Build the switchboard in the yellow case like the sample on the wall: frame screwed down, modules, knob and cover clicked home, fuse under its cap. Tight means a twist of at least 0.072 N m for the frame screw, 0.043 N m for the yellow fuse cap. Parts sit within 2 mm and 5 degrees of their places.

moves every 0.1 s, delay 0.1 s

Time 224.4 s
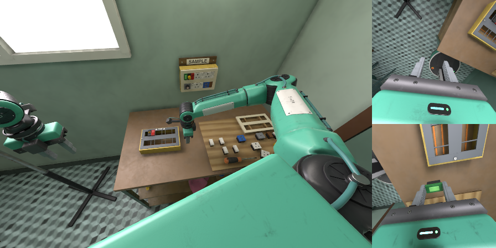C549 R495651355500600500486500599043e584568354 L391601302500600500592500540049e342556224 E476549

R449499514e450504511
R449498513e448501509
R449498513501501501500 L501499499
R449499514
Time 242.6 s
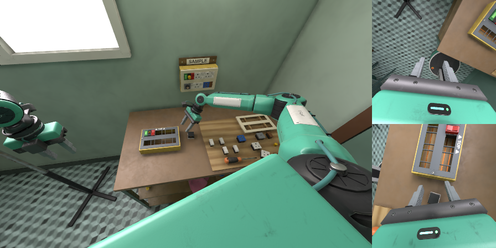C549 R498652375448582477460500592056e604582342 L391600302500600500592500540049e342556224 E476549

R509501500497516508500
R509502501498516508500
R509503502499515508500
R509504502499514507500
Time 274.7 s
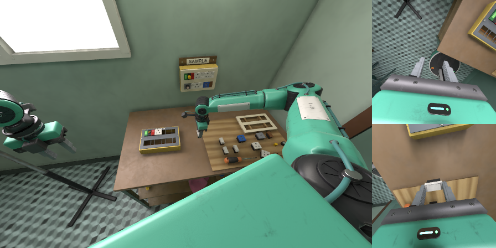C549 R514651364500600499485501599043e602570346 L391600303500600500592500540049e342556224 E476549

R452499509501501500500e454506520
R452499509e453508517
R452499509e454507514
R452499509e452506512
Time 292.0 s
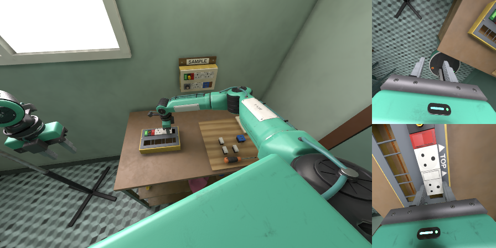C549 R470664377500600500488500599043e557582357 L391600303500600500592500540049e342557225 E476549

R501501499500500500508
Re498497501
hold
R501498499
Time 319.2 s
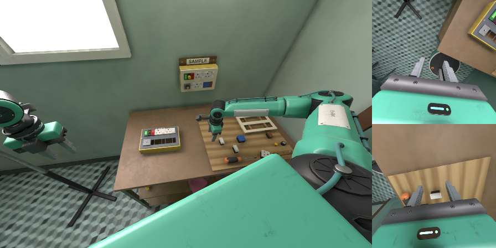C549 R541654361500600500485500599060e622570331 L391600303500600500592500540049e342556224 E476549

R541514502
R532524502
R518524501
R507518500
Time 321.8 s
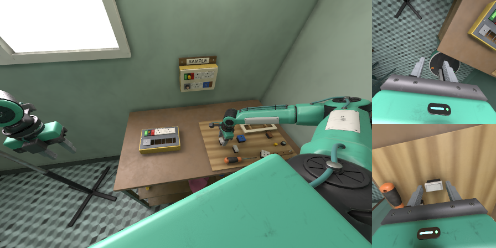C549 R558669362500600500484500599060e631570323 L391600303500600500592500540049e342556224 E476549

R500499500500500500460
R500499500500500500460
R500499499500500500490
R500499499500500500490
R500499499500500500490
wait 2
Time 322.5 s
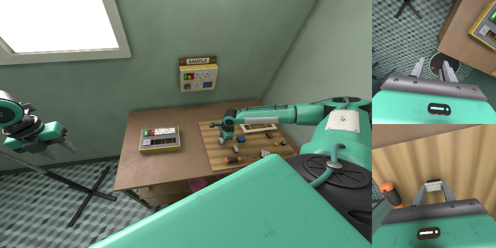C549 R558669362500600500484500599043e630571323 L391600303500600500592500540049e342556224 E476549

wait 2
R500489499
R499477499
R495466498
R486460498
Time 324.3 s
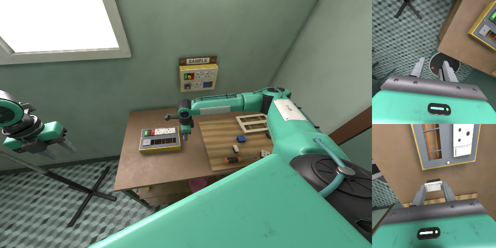C549 R496651358500600499486501599043e590579350 L391600302500600500592500540049e342556224 E476549

R448499497e448505511
R449499497e450507507
R448499496e448507504
R449499496500501501500e448504502
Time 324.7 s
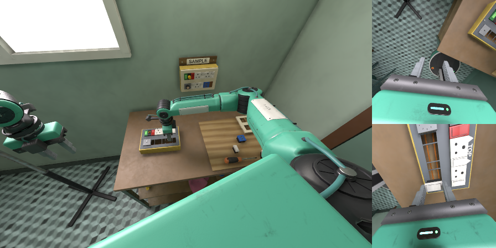C549 R472651357501600500487500599043e567582355 L391600302500600500592500540049e342556224 E476549

R451500496e450503499
R456502497
R468505498
R482507498
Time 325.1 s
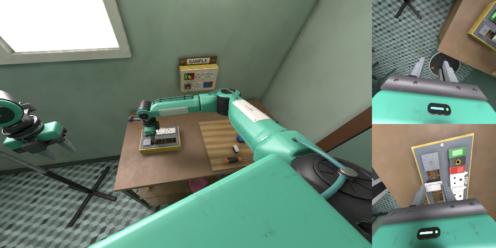C549 R450653356501600499488501599043e542584354 L392600302500600500592500540049e343556224 E476549

R494505499
hold
hold
R501499500
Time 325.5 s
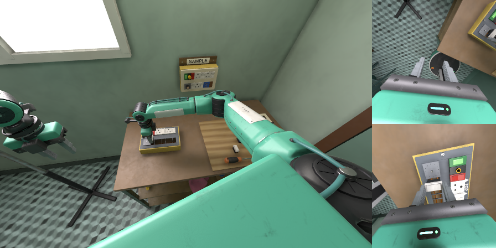C549 R448654355500600500488500599043e540585353 L392600302500600500592500540049e343556224 E476549

hold
hold
hold
hold
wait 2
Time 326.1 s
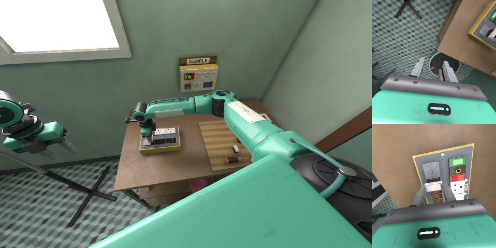C549 R448654355500600500488500599043e540585353 L392600302500600500592500540049e343556224 E476549

R503499499
hold
hold
hold
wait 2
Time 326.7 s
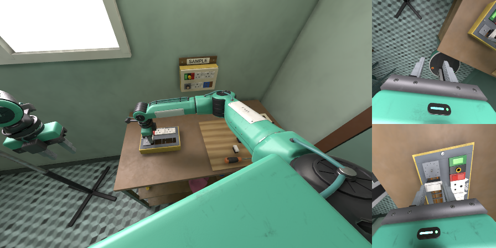C549 R448654355500600500488500599043e540585353 L392600302500600500592500540049e343556224 E476549

hold
R501505500
R501511500
R501513499
R501513499
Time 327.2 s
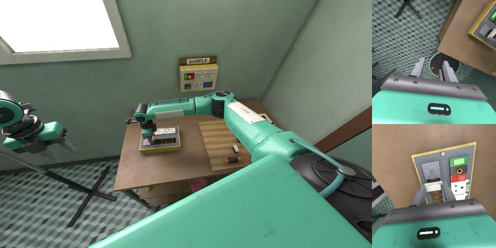C549 R448658355500600500488501599043e540587353 L392600302500600500592500540049e343556224 E476549

R501514500
R501515500
R501516499
R501518499
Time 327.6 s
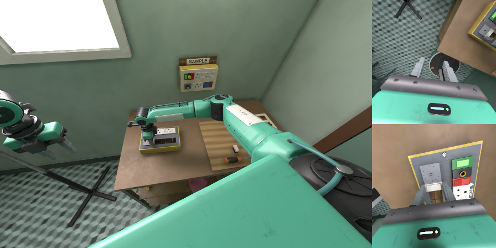C549 R448663356500600500488500599043e539590352 L391600303500600500592500540049e342556224 E476549

R501513499
hold
hold
hold
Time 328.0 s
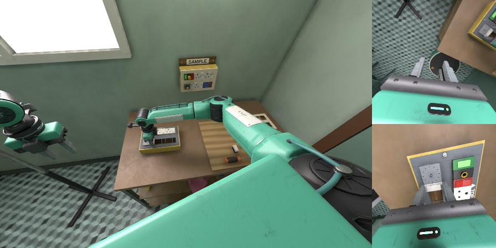C549 R447664356500600500488500599043e538590352 L391600303500600500592500540049e342557225 E476549

R501507499
R501502499500500500510
R501501499500500500508
hold
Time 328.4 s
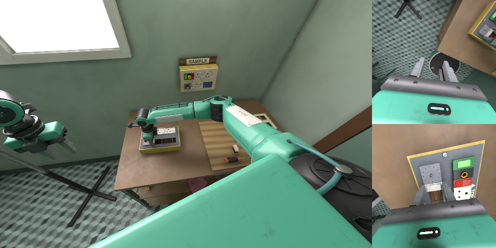C549 R448664356500600500488500599053e539590352 L391600303500600500592500540049e343556224 E476549

hold
R502498499e498496501
R503490499500503500500
R507480499500507500509
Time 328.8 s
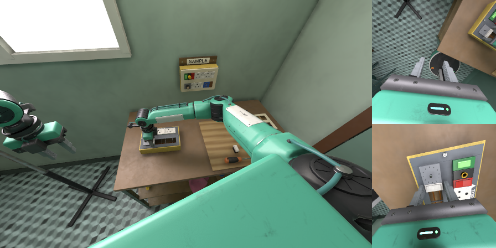C549 R448663355500600500488500599051e540588352 L392600302500600500592500540049e343556224 E476549

R521476497500512500500
R536477496500515500500
R547486495500517500500
R552495494500518500500
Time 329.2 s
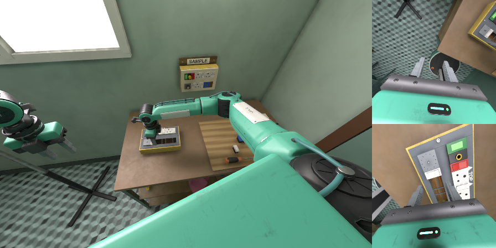C549 R459654354500600500508500600060e555586354 L392600302500600500592500540049e343556224 E476549

R554500494500518500500e550498498
R554500494500518500500
R553500494499517500500
R554500494499517500500
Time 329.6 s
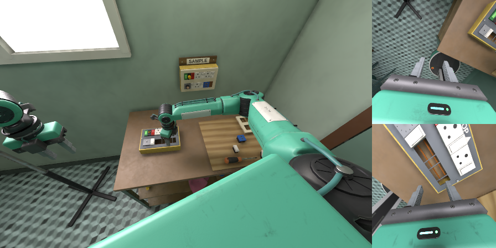C549 R483653352500600500535500594060e578585352 L391600302500600500592500540049e342556224 E476549

R554500494500518500500
R553500494500518500500
R553500494499518500500
R553500494499518499500e546489478
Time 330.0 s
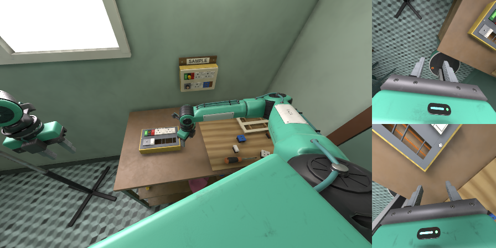C549 R503653350499600500557500582060e595583346 L391600302500600500592500540049e342556224 E476549

R553500494500517499500e545485476
R553499494500517500500e544485472
R553499493500518500500e544483469
R553500493500518500500
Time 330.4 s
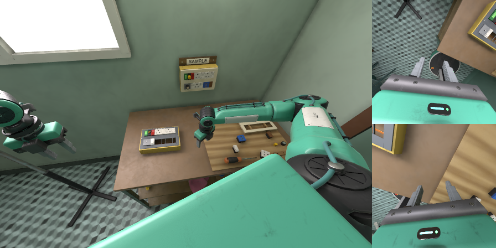C549 R527654348500600500577500564060e617578335 L391600303500600500592500540049e342556224 E476549

R552500494500518500500
R553500494500518500500
R552499494500517500500
R552499494499517500500
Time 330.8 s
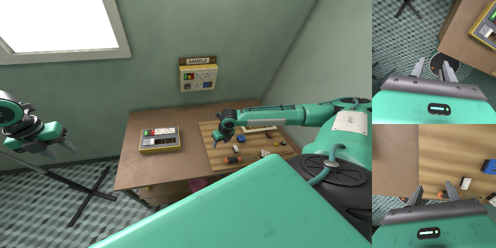C549 R550654345499600500592500540060e635568318 L391600303500600500592500540049e342556224 E476549

R552500494499518499500
R553500493500518499500
R552499493500518500500
R552499494500518500500
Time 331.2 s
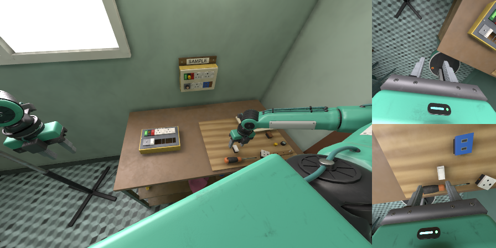C549 R577654342500600500600500510060e647553297 L391600303500600500592500540049e342556224 E476549

R553499494500517500500e511478466
R553499494500517500500e509481467
R552500493500518500500
R550503493500517500500
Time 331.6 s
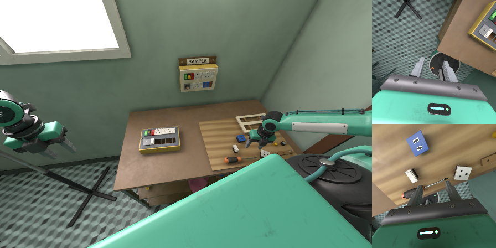C549 R597654341500600500599500486060e651546286 L391600303500600500592500540049e342556224 E476549

R544512494500514499500
R535522496500510499500
R520524498500505500500
R508519498
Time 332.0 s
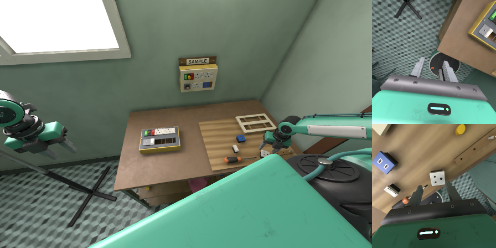C549 R617660339500600499594500465060e651541280 L391600303500600500592500540049e342556225 E476549

R502510499
hold
hold
R499498498
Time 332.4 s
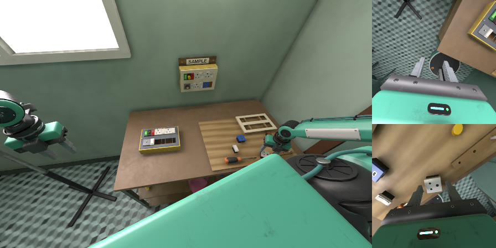C549 R619665338500600499593500464060e651543283 L391600303500600500592500540049e342556224 E476549

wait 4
R500499499
hold
R499499499
R498499499
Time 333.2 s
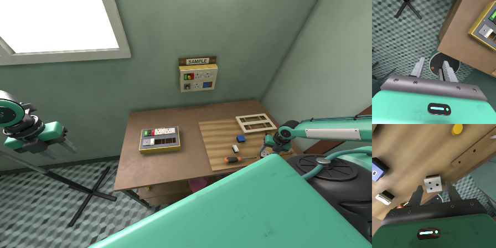C549 R619665338500600499593500464060e651543283 L391600303500600500592500540049e342556224 E476549

hold
hold
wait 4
R500503498
R500506497
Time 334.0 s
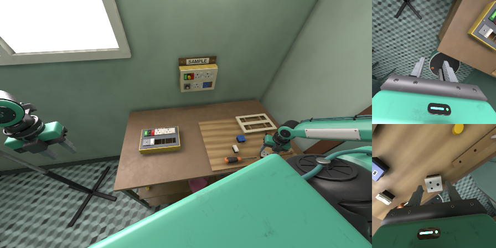C549 R618665338500600499593500464060e651543283 L391600303500600500592500540049e342556224 E476549

R499507498
R499506499
R499504499
hold
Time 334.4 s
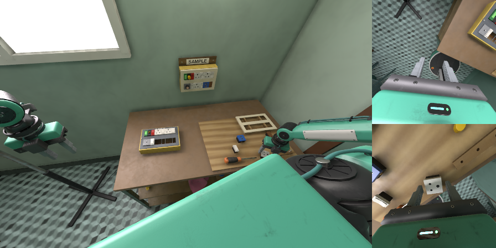C549 R618669338500600499593500464060e651544285 L391600303500600500592500540049e342556224 E476549

hold
R500498499501501500460
R500498499501501500460
R500499499500500500460
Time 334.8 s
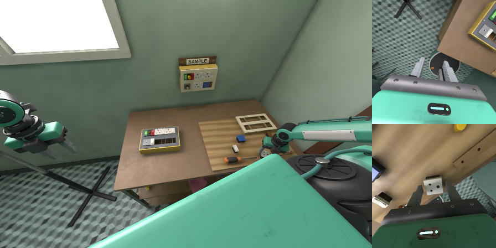C549 R618669338500600500593500463044e651544285 L391600303500600500592500540049e342556224 E476549

R500499499500499500490
R500499499500500500490
R499499499500500500490
R499499499
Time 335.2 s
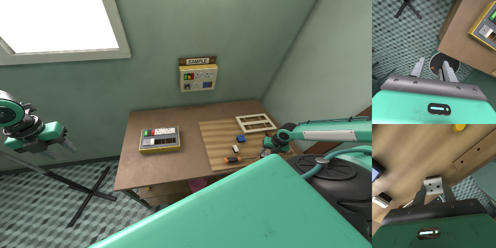C549 R618669338500600500593500464043e651544285 L391600303500600500592500540049e342556224 E476549

hold
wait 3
R500489499500497500500
R499476499500492500500e503493484
R492464499500488500500
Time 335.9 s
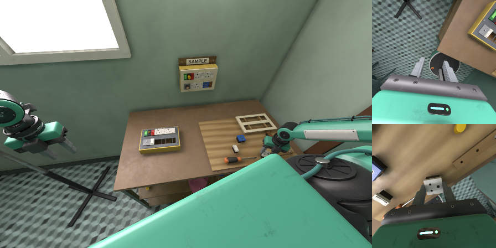C549 R618664338500600500595500469043e651542281 L391600303500600500592500540049e342556224 E476549

R482460500500484500500
R467470503500482500500
R453485505500482500500
R447495506500482500500
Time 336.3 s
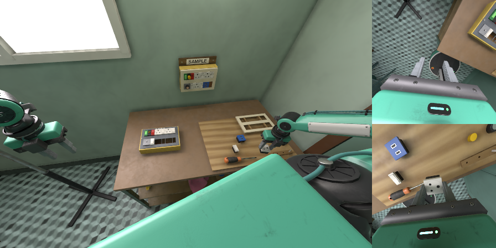C549 R604651340500600500600500495043e651541281 L391600303500600500592500540049e342556225 E476549

R446499506500481500500
R446499505500481500500
R446499504500482500500
R446499505500482500500
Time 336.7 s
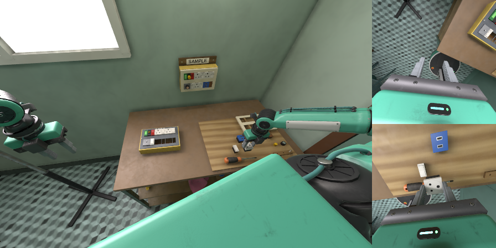C549 R580651342500600500597500524043e648552296 L391600303500600500592500540049e342556224 E476549

R446499505500482500500
R446499505500482501500
R446499506501482501500
R446499505501481500500e468527543
